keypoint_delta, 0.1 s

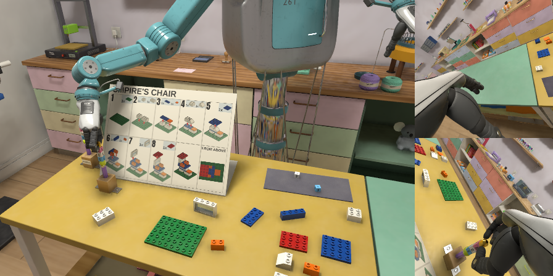R -321 433 732, -1 100 0, 12 1 -99, 10, tips 17 29 106, 17 65 107, 6 43 73. L 558 231 862, 0 100 0, -32 0 95, 96, tips 15 12 123, 21 -106 124, 4 -106 125. Base. Camera 580, -1 49 87, 100 2 0

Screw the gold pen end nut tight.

R500499499493499497511499502t500500500i500499500m500500500 L500500500 B500500500
